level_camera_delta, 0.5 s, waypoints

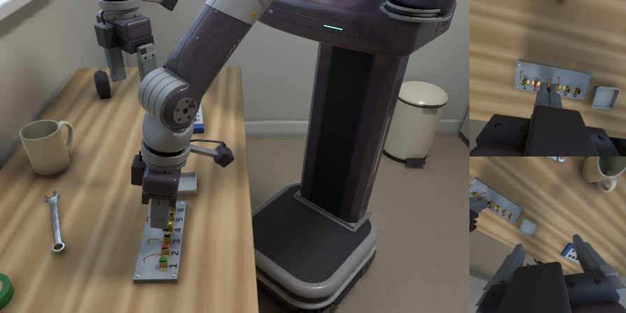R -187 309 652, 0 100 0, -72 0 69, 94. L -123 456 449, -17 99 0, -2 0 100, 5. Camera 1245, 0 59 81, 100 0 0

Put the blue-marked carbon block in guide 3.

R500500500 L500516500500500500499
